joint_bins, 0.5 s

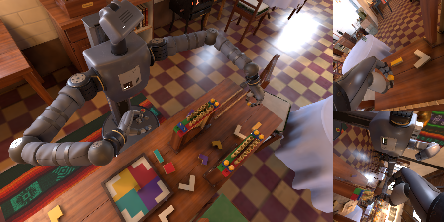R joints 99 62 -75 104 -18 75 46, 419 -122 1120, 31 84 -44, -93 35 2, 14, tips 15 27 124, 15 67 125, 6 43 74, -10 40 66, -21 39 60. L joints 105 72 -106 81 82 -53 21, 601 514 897, 0 0 -100, -99 -16 0, 12, tips 15 -31 124, 25 -59 125, 6 -58 125, -10 -43 56, -22 -42 51. Torso joints 570. Base. Camera 685 -312 1730, -36 40 -84, 65 75 8

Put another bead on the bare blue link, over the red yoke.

129 128 128 128 128 128 129 37 128 128 128 128 128 128 128 128 128 128 128 128 128 128 128 159 125 130 174 144 103 119 0 128 128 128 128 128 128 128 128 128 128 128 128 128 128 128 126 128 128 128
